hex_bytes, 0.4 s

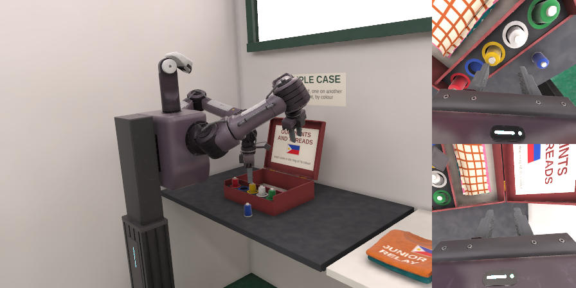R 331 329 1562, 17 87 45, 72 -43 55, 36. L 119 515 1591, 0 100 0, -12 0 -99, 52. Base. Camera 653, -2 21 98, 100 8 0

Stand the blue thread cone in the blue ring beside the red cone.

800800800800800800AD57A7A6C826800800800876800800800
